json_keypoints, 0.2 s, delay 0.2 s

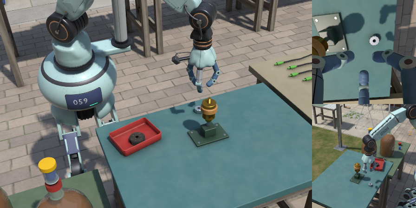R 347 380 141, 0 0 -100, -83 56 0, 35, tips 0 -27 144, 21 12 144, -22 13 144. Camera 1332 -69 871, -77 22 -60, 31 95 -5
{"arm": {"points": [346.9, 379.9, 261.2, 369.9, 364.5, 141.3, 324.5, 395.0, 141.1], "thumb": [0.0, -26.7, 144.4], "index": [21.0, 11.9, 144.1], "middle": [-21.9, 12.6, 144.0]}}

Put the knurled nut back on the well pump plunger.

{"arm": {"points": [317.3, 385.1, 185.6, 344.4, 366.8, 65.6, 289.8, 403.5, 65.7], "thumb": [0.0, -31.3, 146.0], "index": [26.5, 15.5, 146.2], "middle": [-26.4, 15.1, 146.0]}}
